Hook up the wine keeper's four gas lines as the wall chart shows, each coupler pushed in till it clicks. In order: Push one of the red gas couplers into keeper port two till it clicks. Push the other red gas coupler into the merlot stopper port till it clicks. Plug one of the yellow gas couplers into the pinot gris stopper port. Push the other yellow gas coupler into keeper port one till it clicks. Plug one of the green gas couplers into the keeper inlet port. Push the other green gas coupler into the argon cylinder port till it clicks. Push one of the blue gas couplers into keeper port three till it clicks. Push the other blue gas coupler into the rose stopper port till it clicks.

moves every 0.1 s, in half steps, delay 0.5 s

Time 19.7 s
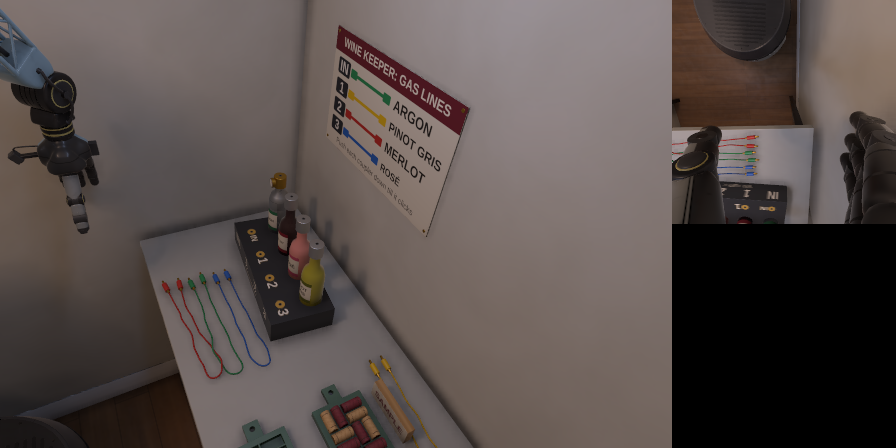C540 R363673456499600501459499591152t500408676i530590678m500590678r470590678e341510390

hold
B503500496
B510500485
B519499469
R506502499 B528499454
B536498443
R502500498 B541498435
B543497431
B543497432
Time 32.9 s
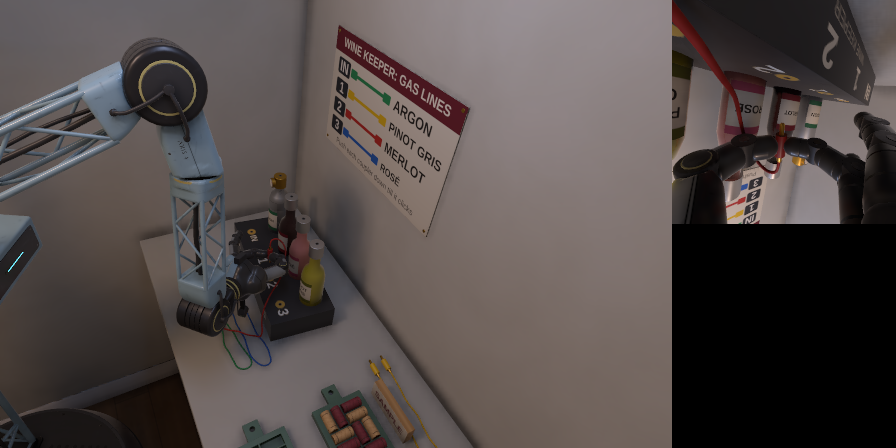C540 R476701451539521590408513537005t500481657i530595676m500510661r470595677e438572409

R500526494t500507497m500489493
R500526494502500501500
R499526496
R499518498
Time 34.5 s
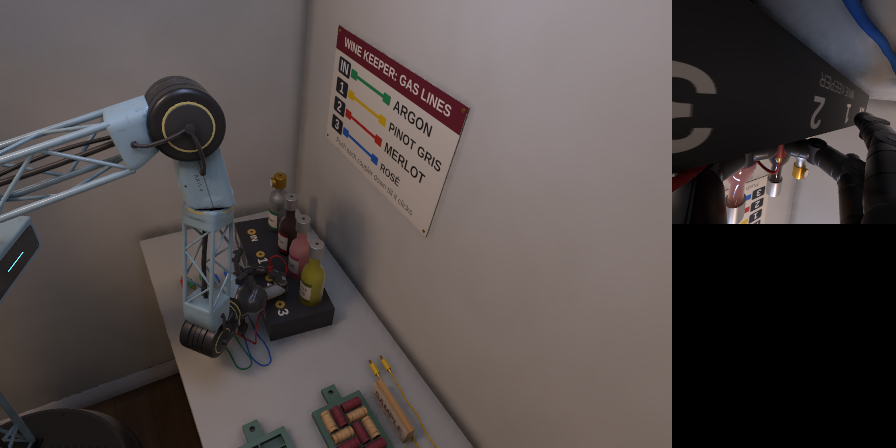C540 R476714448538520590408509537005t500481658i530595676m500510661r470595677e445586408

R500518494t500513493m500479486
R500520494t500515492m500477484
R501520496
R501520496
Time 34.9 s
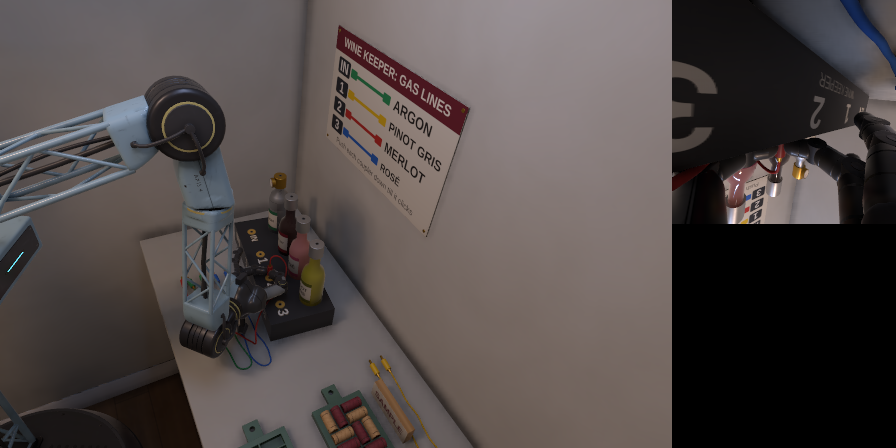C540 R476715448538520590408509537005t500481658i530595676m500510661r470595677e445586408

R501518496
hold
hold
hold
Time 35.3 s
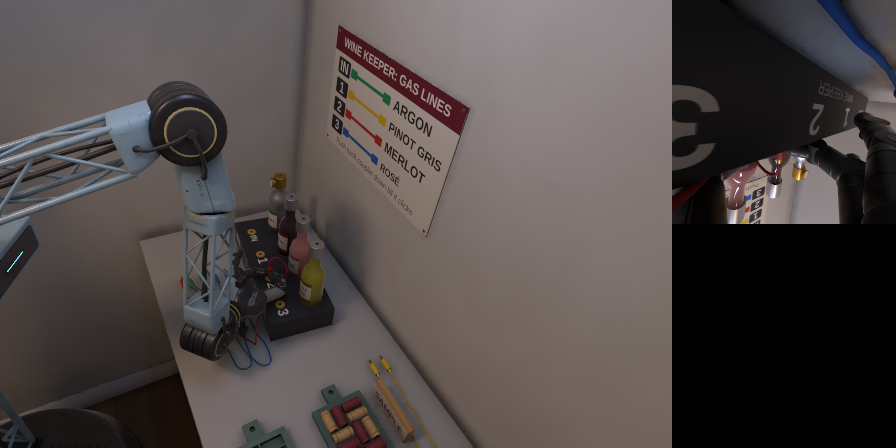C540 R476716448538519590408509537005t500482658i530595676m500510661r470595677e446589407

hold
hold
hold
hold
hold
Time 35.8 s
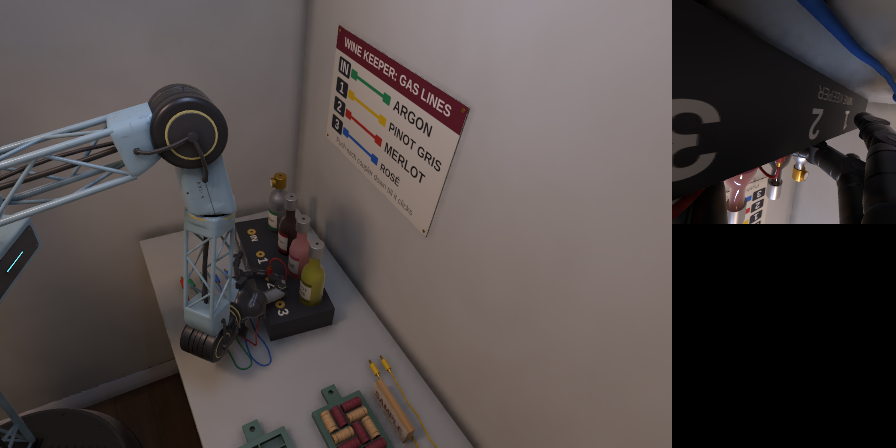C540 R476717448538519590408509537005t500482658i530595676m500510661r470595677e446589407

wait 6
R499508498t500513492i500502499m500478485r500502499
R499502498500500500500t500507496i500513493m500490492r500513493
Rt500499499i500521487m500504497r500523486
Rt500495501i500522486m500510499r500520488
R502498499i500516489m500511499r500516489
R505492503t500495501i500510492m500512501r500511491
R506488507t500497500i500507494m500509501
R506486507t500499499m500502500
Ri500503498m500498500
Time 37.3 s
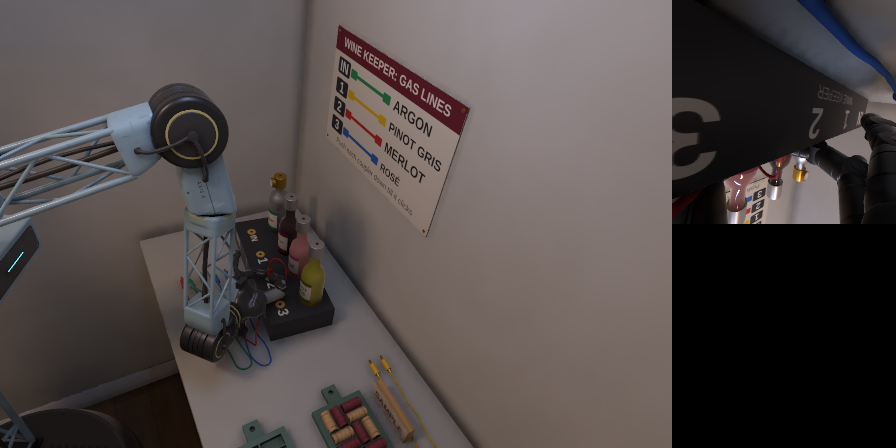C540 R477717447538519590408509537007t500482658i530609668m500511660r470610668e446589407

Rr500501499
hold
R500500500t500504500m500498500
Rm500495500
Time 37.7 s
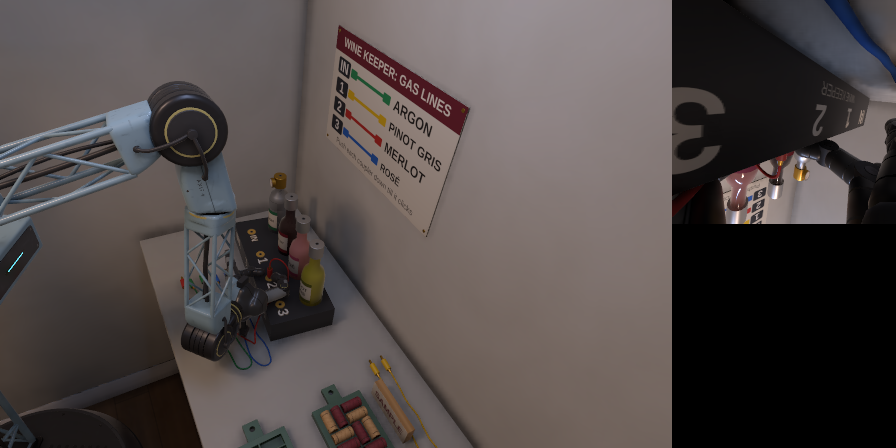C540 R478715448538519590408509537024t500477658i530624658m500524660r470624658e445587407

hold
Rt500503500m500495500
Rt500503500m500495500
Rt500503500m500495500
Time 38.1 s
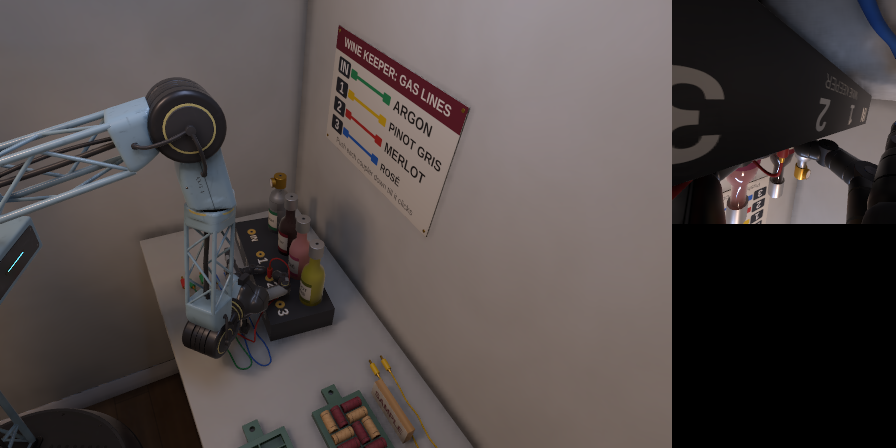C540 R478715448538519590408509537021t500477657i530625657m500521660r470624657e445587407

Rt500501499m500497498
Rt500506497i500497503m500488494r500495504
Rt500512493i500493506m500481488r500493506
Rt500513492i500491508m500479487r500492506
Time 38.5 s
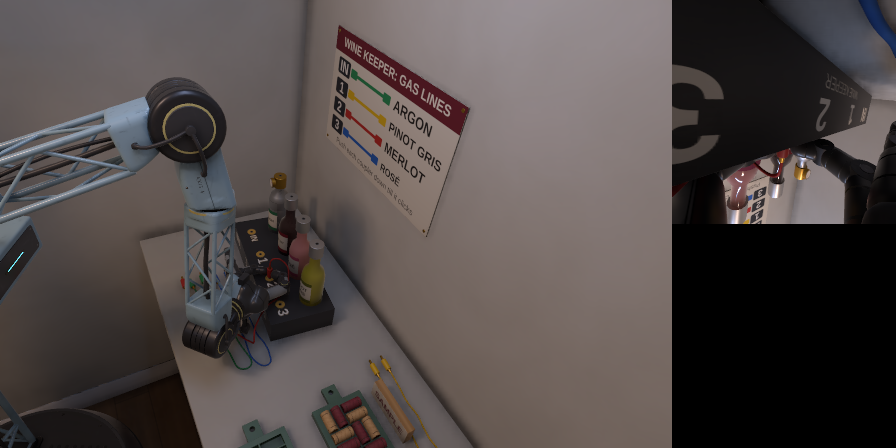C540 R478714448538519590408509537011t500481658i530625657m500516660r470625657e445587407

Rt500513493i500492507r500492506
Ri500492506r500492506
Ri500492506r500492505
Ri500494504m500479488r500492505
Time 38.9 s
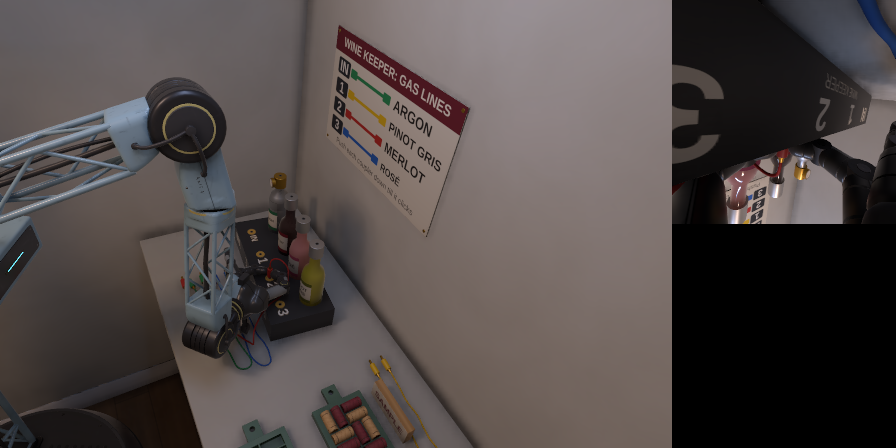C540 R478714448538519590408509537008t500482657i530624658m500514660r470622659e445587407

Rr500492505
R500502500r500492505
R500508500t500513493i500497502r500492504
R500512500i500496502r500492504
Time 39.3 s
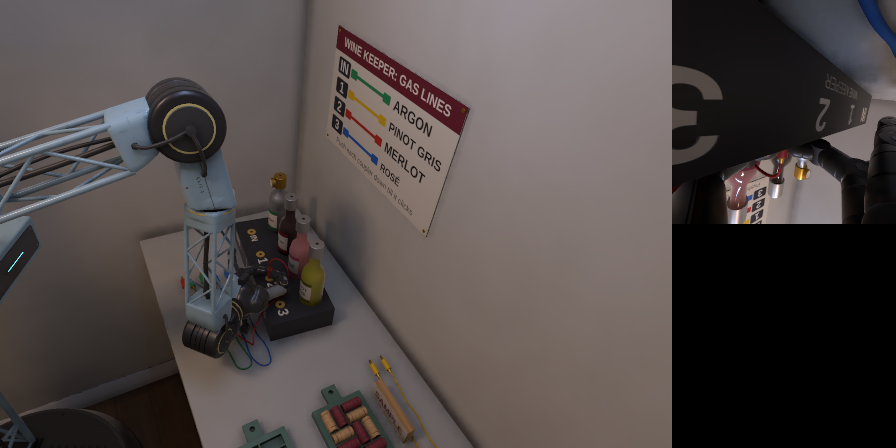C540 R478714448538519590408509537007t500483657i530610669m500513659r470612667e445587407

R500514500r500493504
R500514500
Ri500496502r500497502
Ri500495502
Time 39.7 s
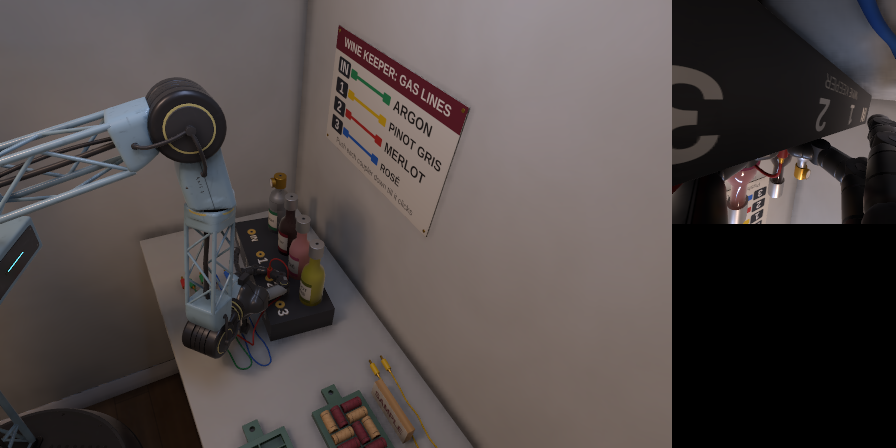C540 R478715448538519590408509537007t500483657i530608670m500513659r470603672e445587407

hold
Ri500496502
R500504500t500511494i500501500m500481489r500502499
R499502498t500503497i500512494m500492495r500514492
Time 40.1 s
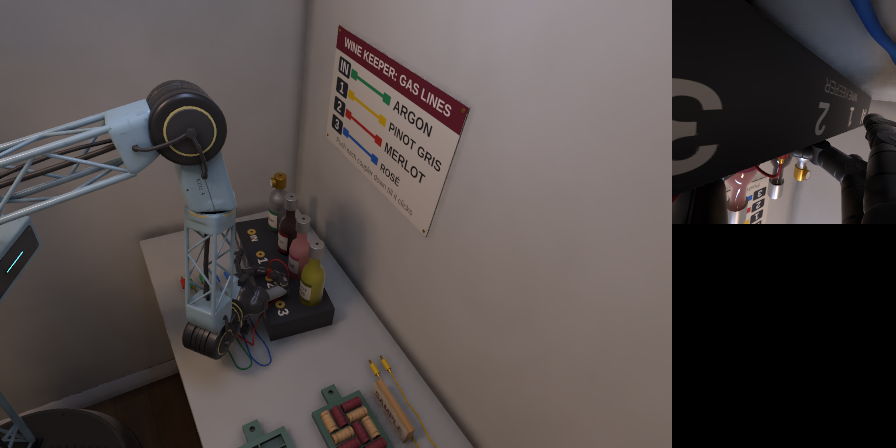C540 R478716448538519590408509537007t500483657i530604672m500513659r470596676e446588407

R501500498t500495501i500516490m500505500r500524486
Rt500492502i500516489m500510501r500522486
Rt500491502i500512491m500511501r500516489
Rt500494501i500512490r500506495
Rt500497500m500503500r500508492
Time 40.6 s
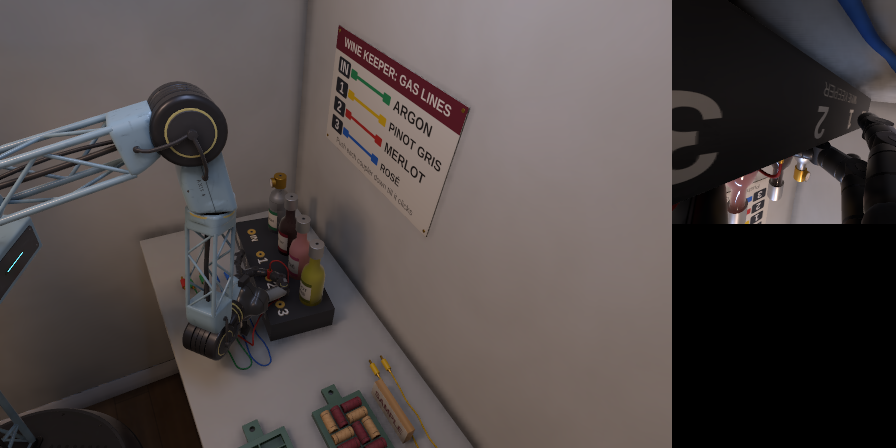C540 R478716448538519590408509537007t500483657i530599674m500513659r470596676e446588407

Rt500500499m500499500r500505496
R495498491t500499500m500501500r500504496
R489494476t500495500m500504500r500504496
R481486462495500504500t500492501m500508500r500502498
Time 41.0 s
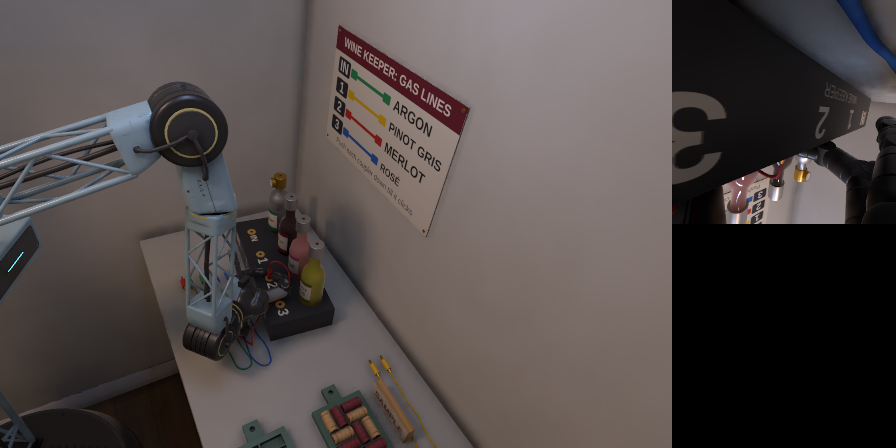C540 R478716448538519590408509537023t500476659i530618663m500522660r470618663e446588407

R472478452485502506500t500489501m500510501
R465468458474498509500t500488506m500511506
R460462476466490512500t500487511m500512511
R457458489458486514500t500489512m500506510
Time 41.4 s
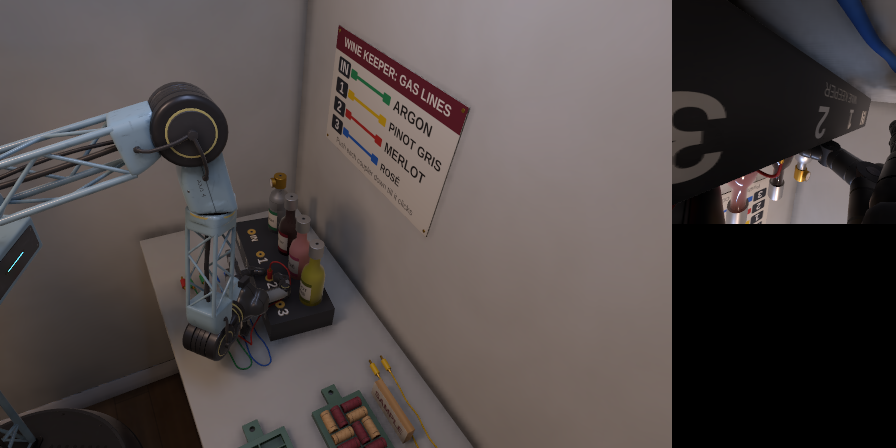C540 R477716447538519590408509537026t500474658i530624657m500524660r470623658e446588406

R451458495454482513500m500506507
R441458498449478512500t500494505
R434464500446474513500t500499502m500502502
R420470504443466512500t500498501
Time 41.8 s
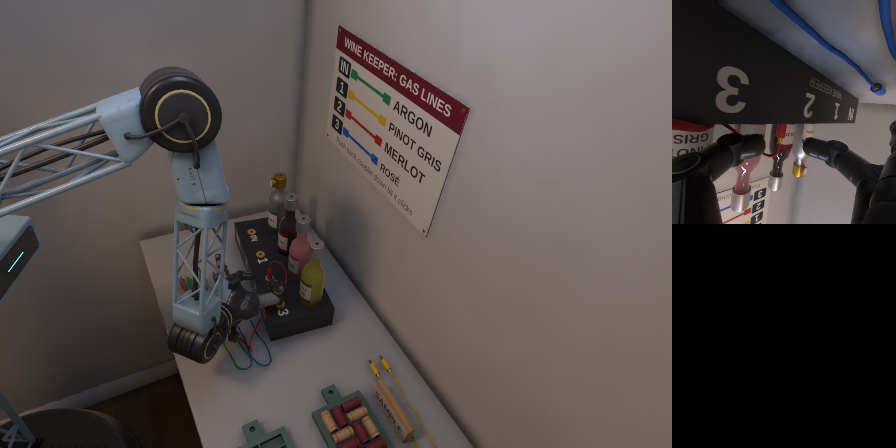C540 R471711438536533587407509535049t500463661i530624657m500536664r470625657e440573407

R410478506441460510500t500502499
R407490507444456507500t500503498e382432533
R407500509448454506500t500503498e395456540
R407516509452452505500e410482550
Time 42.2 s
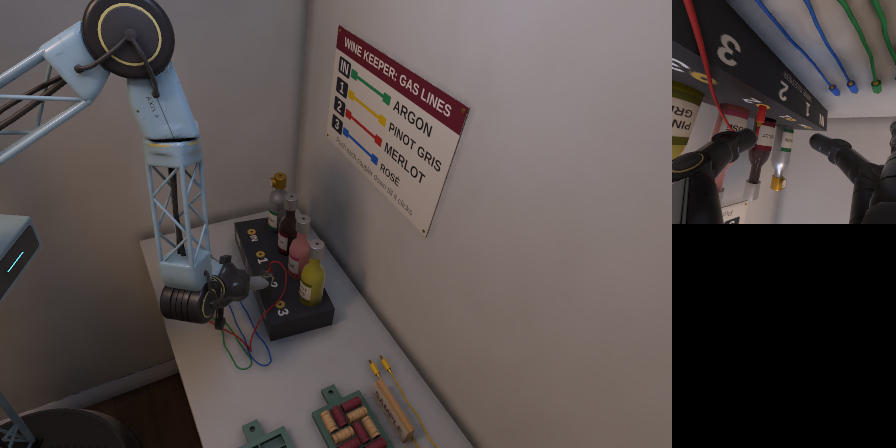C540 R460704437521561576402510519067t500452673i530624657m500543673r470625657e419548414

R409528509453452503500e418502562
R415542507457452502500e424522577
R424550509463454500500e428538584
R442556508468462498500
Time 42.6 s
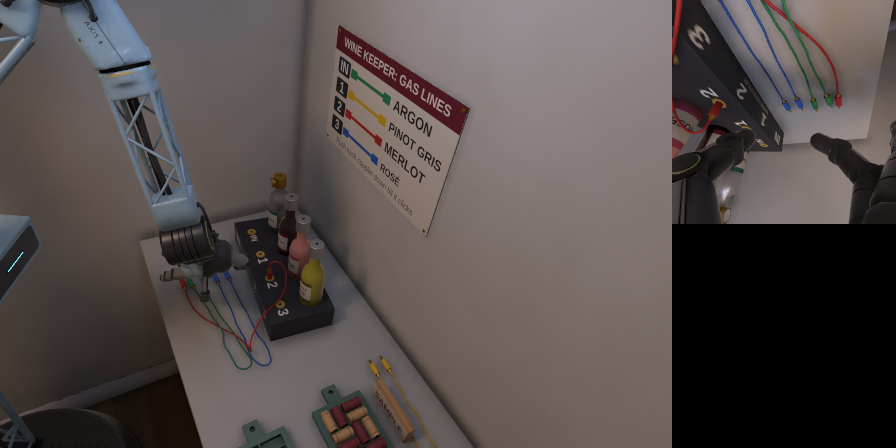C540 R438701438496588546402505483066t500454672i530624657m500544674r470625657e396534419

R458556505476470494500
R476548503484480496500
R490538501491488496500
R498522501
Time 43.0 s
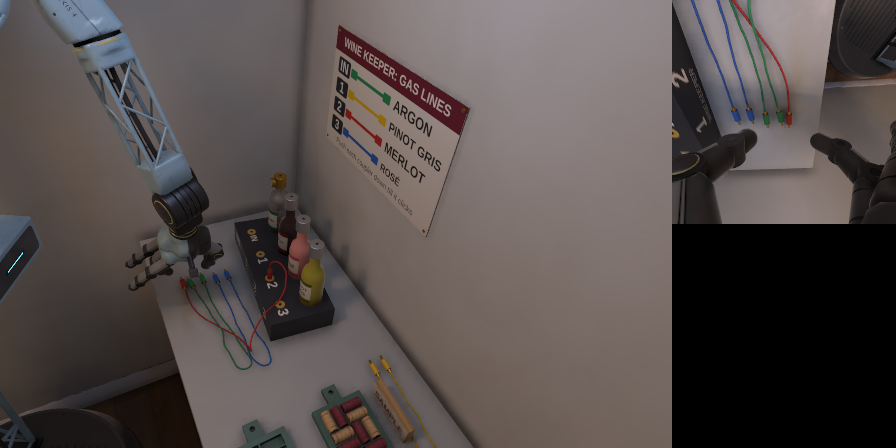C540 R422708438485597519411496455065t500455671i530624657m500544674r470625657e381536433

hold
hold
hold
R504514493498498501500
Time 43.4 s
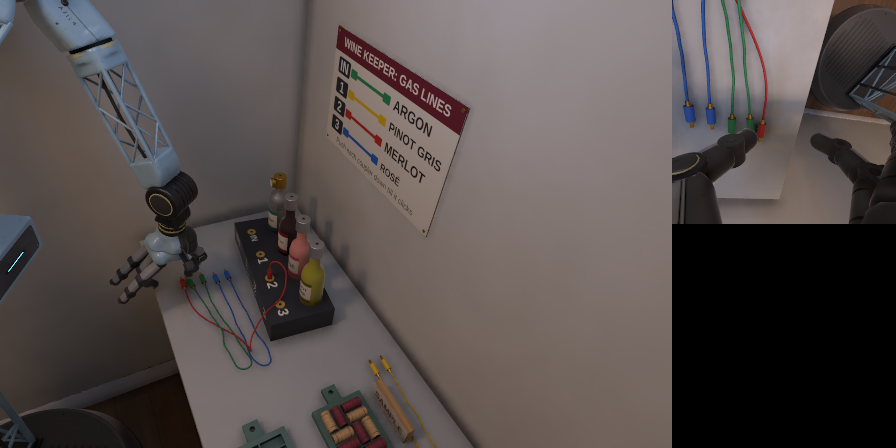C540 R415719438486599501421490439065t500455671i530624657m500544674r470625657e375545444

R507528488
R507538488500498500500
R506536492
R502532493
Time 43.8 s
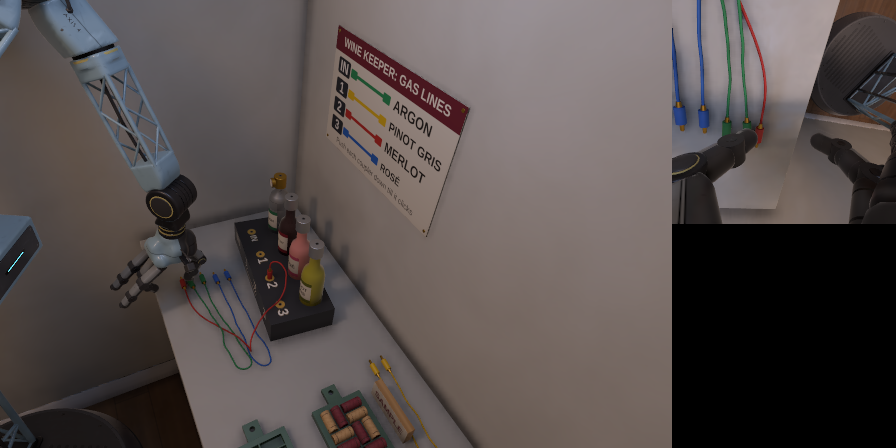C540 R415720439486599501422490439065t500455671i530624657m500544674r470625657e375546444

R501526498
R500518500
R498512499
R490506494
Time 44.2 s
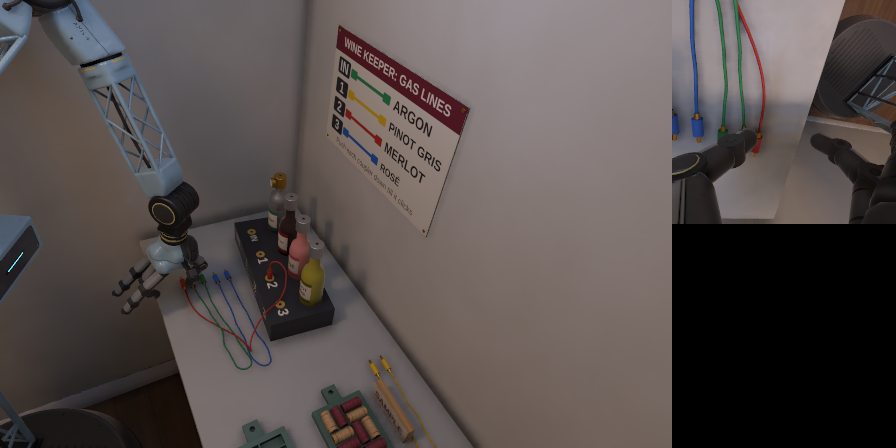C540 R416727436486599500423489438065t500455671i530624657m500544674r470625657e380551446

R483502490
R475500486
R470500483
R473500485
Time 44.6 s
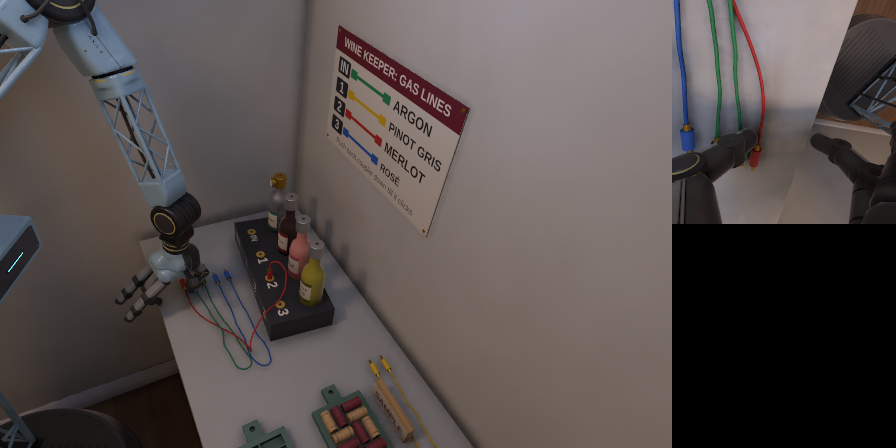C540 R416731436486599500422489438065t500455671i530624657m500544674r470625657e383554447

R478498487t500502497m500498497
R490484494t500502499i500500501m500496499r500499501
R502470506t500506499i500497503m500491499r500495504
R505468534501500498500t500501498i500500501m500500498r500499500
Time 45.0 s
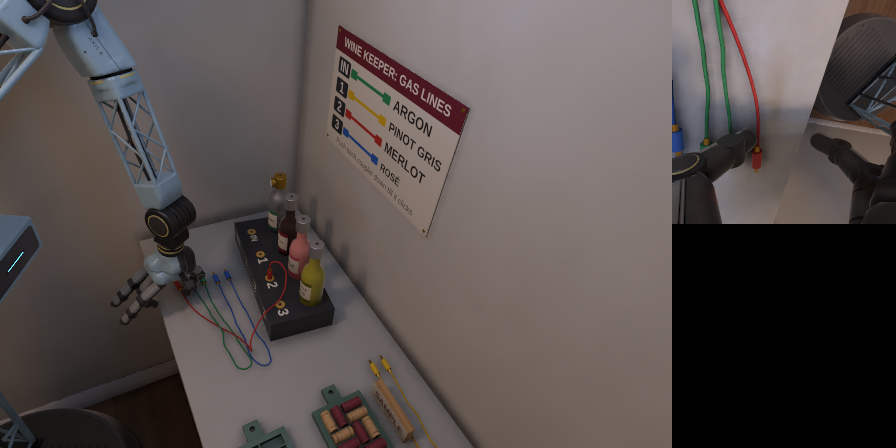C540 R412731434487599500422490438066t500455671i530624657m500544674r470625657e384553446

R504476559505500495500t500504493m500498493r500501499e453484509
R500486566505500495500t500505488m500497488e460492511
R499494554505500495500t500508490i500501499m500492490e473498508
R500500531t500508494m500491495
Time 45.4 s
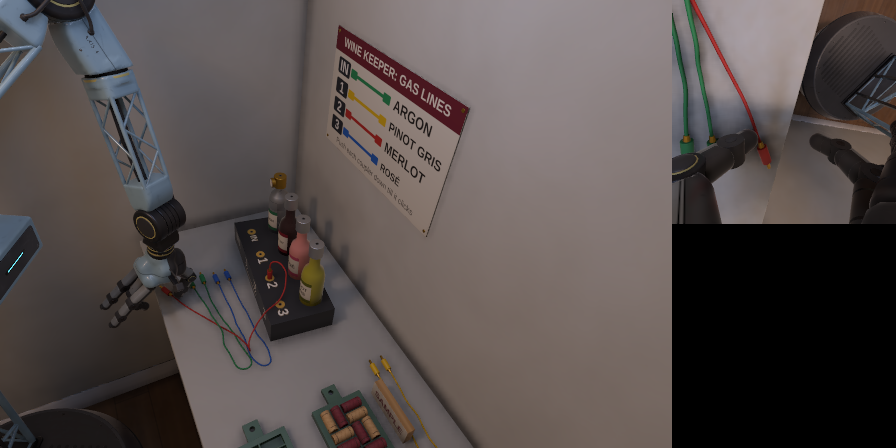C540 R409728433487599500422490438060t500457670i530624657m500540672r470624658e382549444

Rm500492499
R500500500t500504500m500496500
Rt500503500m500497499
Rt500503501
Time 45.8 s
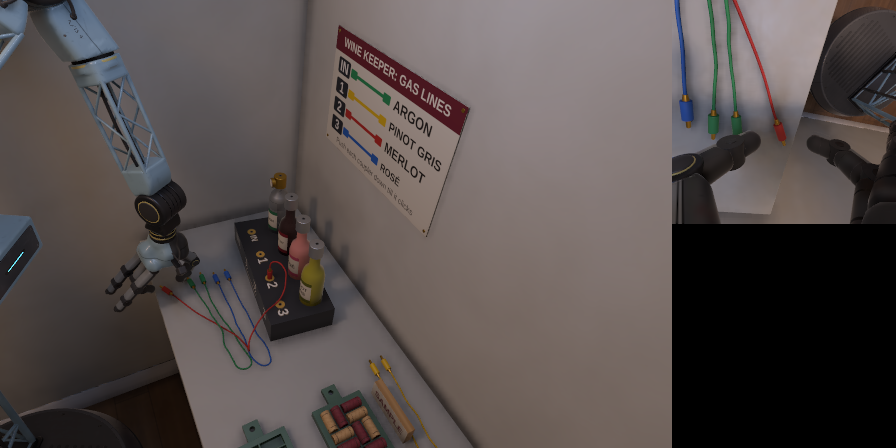C540 R409725445490599503422494438047t500464660i530624657m500534662r470625657e374547446

Rt500497503i500498502m500492497r500498502
R499504496500494500500t500504501i500500501m500497500r500500501
R499510490500484500500t500502499i500499501m500498499r500499501
R498518484500476500500t500508497i500497502m500494498r500496503
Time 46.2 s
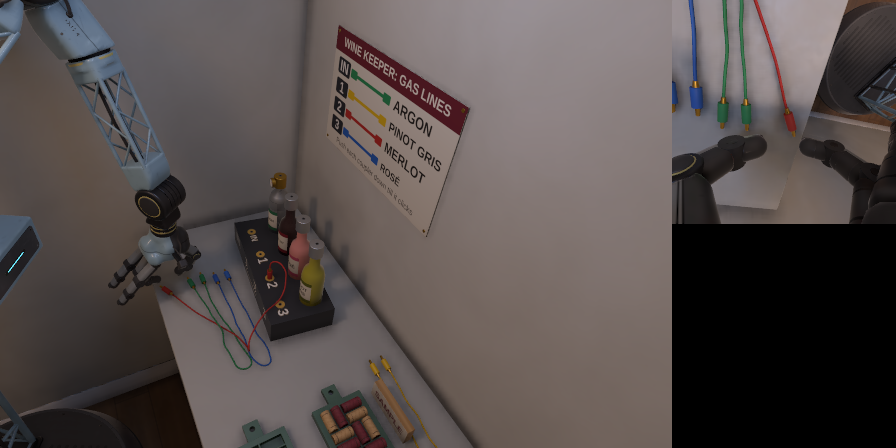C540 R409725446491599504422495438034t500470657i530625657m500527660r470625657e374548446

R498522480501470498500t500502499i500501499m500500501r500500499
R498524480501468498500t500501499i500502498m500498500r500502498
R498524480500470500500t500505498i500501499m500493497r500502498
R498522486500478500500t500500501i500505496m500502501r500508493
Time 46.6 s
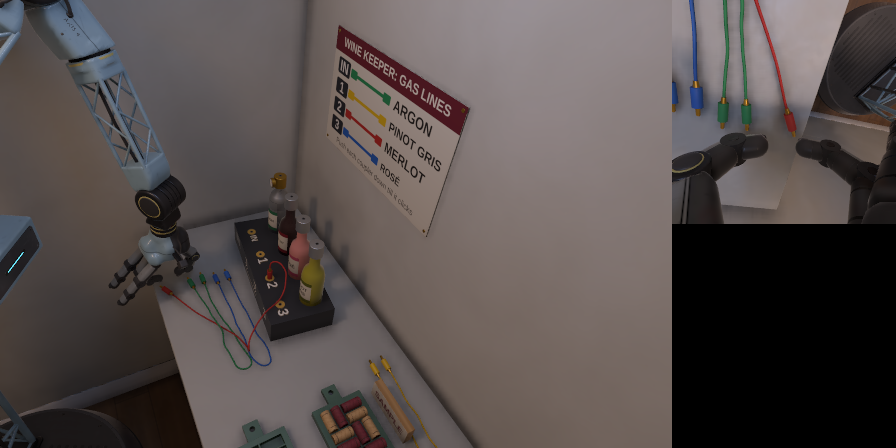C540 R409726446491599503424495435029t500471659i530625657m500523659r470625657e375548446

R500520494t500500501r500505496
R499518498500498500500i500505496
R500520500i500504497r500502498
R500518500i500502498
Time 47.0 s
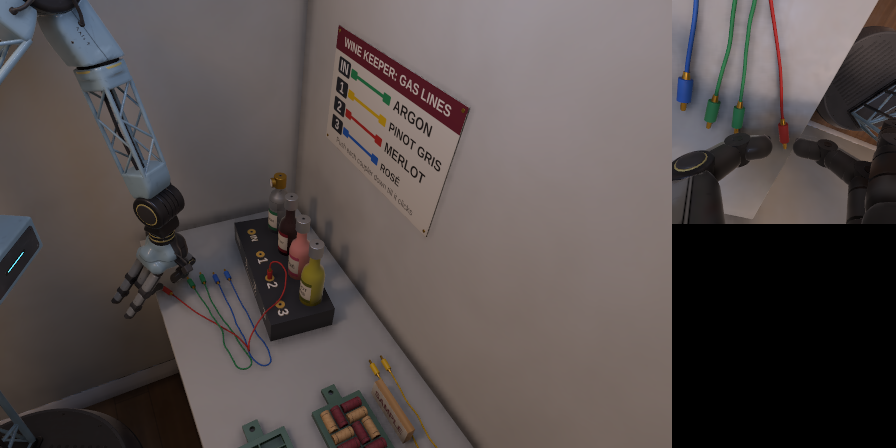C540 R409730442491600502439496421023t500474657i530621660m500521659r470619662e382550445

R499514498
R499510498r500501499
hold
Rt500501501m500499500
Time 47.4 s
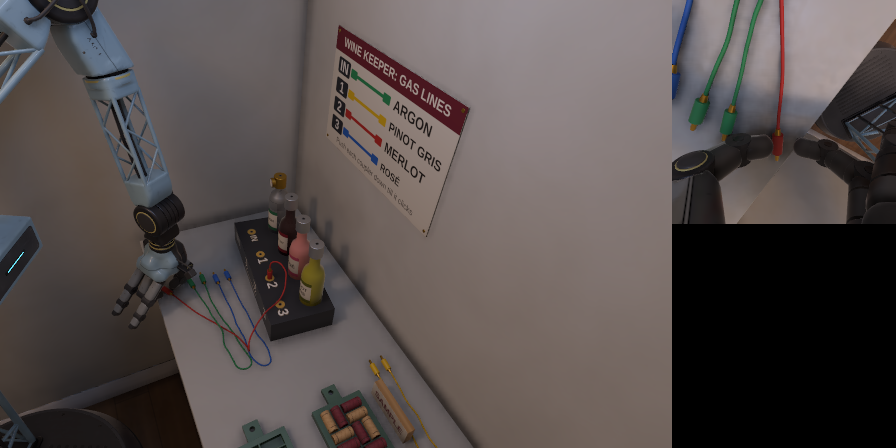C540 R409735440491600501445496417024t500475658i530624658m500522660r470623658e386554445

Rt500504501i500502498m500496500
hold
Rm500496501
Rt500503502m500496501
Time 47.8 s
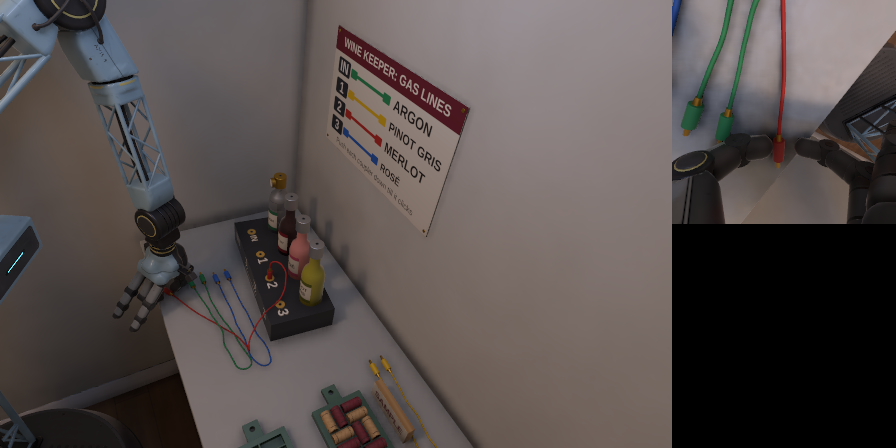C540 R409737441491600502445497417024t500475657i530623659m500523659r470624657e387555445

Rm500496501
Rt500503501m500496500
Rt500503501m500495500
Rt500503501
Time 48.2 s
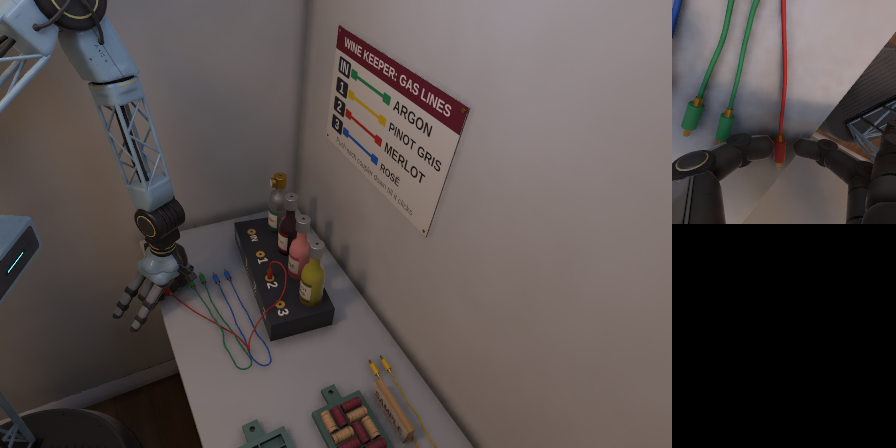C540 R409737441491600502445497417017t500478656i530622659m500519659r470625657e387555445

Rt500500501i500502498m500498499
Rt500505498i500499500m500490495r500495505
Rt500509495i500496504m500483490r500493506
Rt500511494i500493506m500481488r500493506
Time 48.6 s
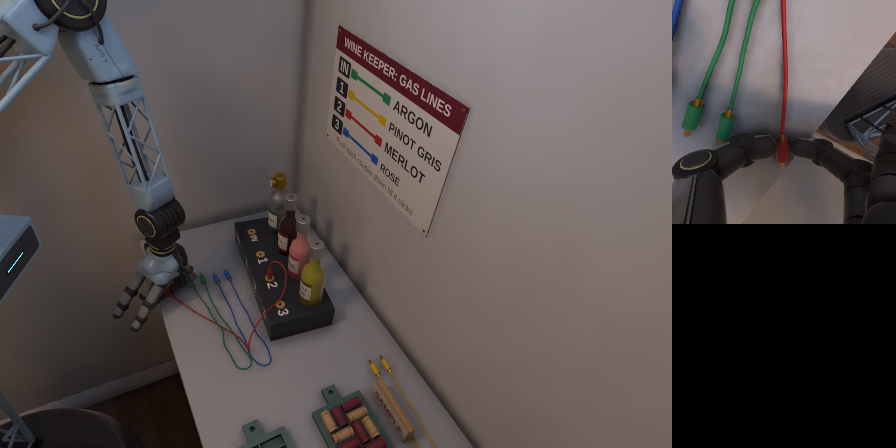C540 R409737441491600502445497417012t500480657i530622659m500515660r470625657e387555445

Rt500512494i500493505m500481489r500492506
Ri500493505r500492506
Rt500512495i500493505r500492506
Ri500493505r500492505
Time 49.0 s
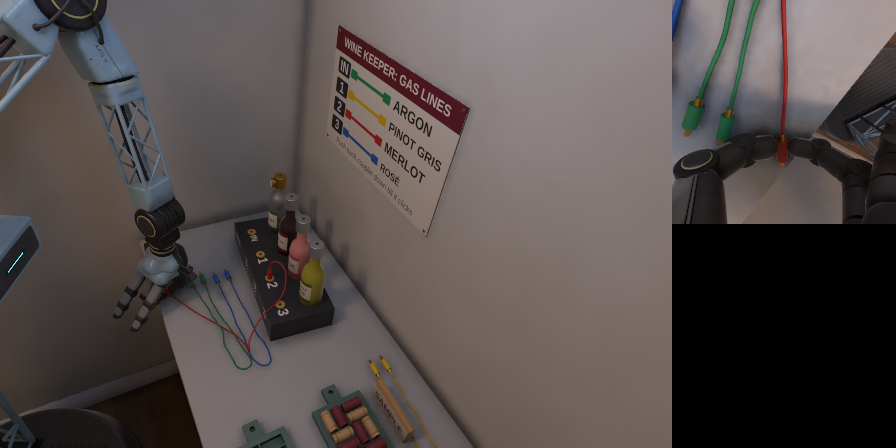C540 R409737441491600502445497417008t500481656i530620662m500513659r470623659e387555445

R499502498i500494504r500492505
R499486498i500498501r500493504
R502468499i500501499r500492504
R508446506498494492500i500499500
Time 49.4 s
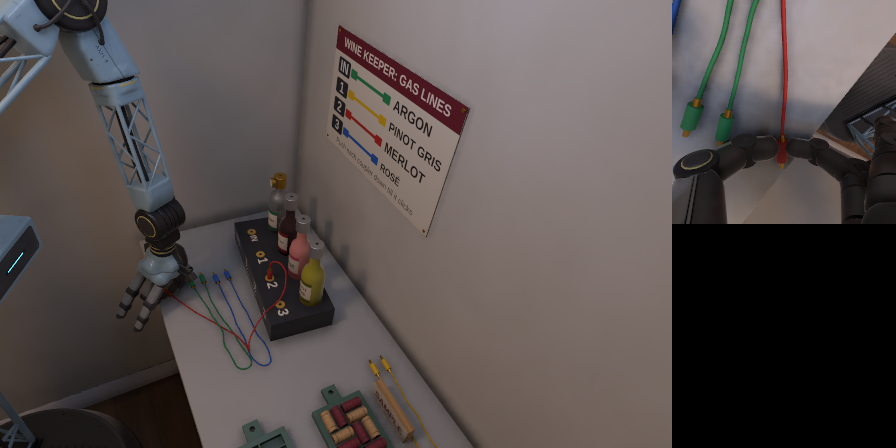C540 R409737441491600502445497417006t500482656i530611668m500512658r470613666e387555445

R517430516497486482500i500497502m500481488r500494503
R531416531499476473500i500495502r500494503
R549406540502466470500
R562402545506460469500
